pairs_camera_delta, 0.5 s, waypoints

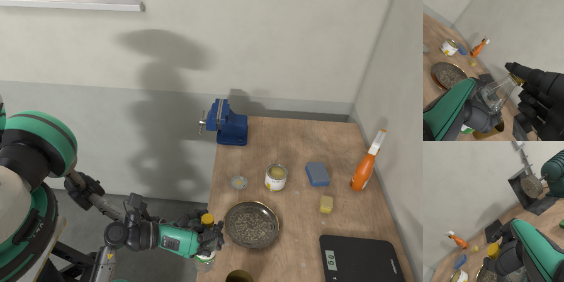R 0 189 751, 64 -25 72, 74 44 -51, 20, tips 15 22 124, 15 71 126, 6 43 74, -10 40 66, -22 39 59. L 0 273 788, 68 54 -48, -73 44 -53, 25, tips 17 -33 122, 21 -77 124, 4 -69 124, -12 -74 120, -27 -97 106. Camera 888, 0 -74 -67

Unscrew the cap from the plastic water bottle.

R: position x=+3 y=-2 z=+4 grip=-9 thumb thumb_x=+0 thumb_y=+4 thumb_z=+0 index index_x=+0 index_y=-11 index_z=+0 middle middle_x=+0 middle_y=+1 middle_z=+0 ring ring_x=+0 ring_y=+0 ring_z=+0 little little_x=+0 little_y=+0 little_z=+0 | L: position x=+0 y=+0 z=-1 rotation rx=+0.5 ry=-0.1 rz=+0.0 grip=-15 thumb thumb_x=+3 thumb_y=-36 thumb_z=-17 index index_x=-1 index_y=+21 index_z=-3 middle middle_x=+0 middle_y=+7 middle_z=-2 ring ring_x=+0 ring_y=+7 ring_z=-2 little little_x=-1 little_y=-2 little_z=-1
